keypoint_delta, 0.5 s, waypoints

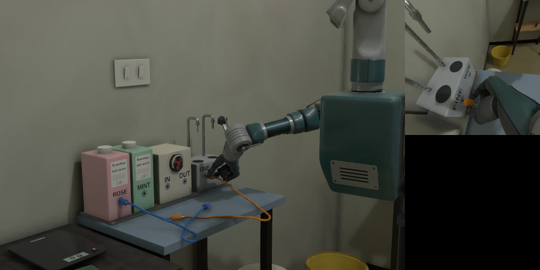R 24 445 1692, -71 65 27, 59 35 73, 3, tips 14 35 123, 15 62 125, 7 45 62, -10 43 56, -22 42 51. Base. Camera 511, 0 18 98, 100 1 0

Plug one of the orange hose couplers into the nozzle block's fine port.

R504499498496498495503502504t500496500i500504500m500500501r500500500l501499501 B500500500
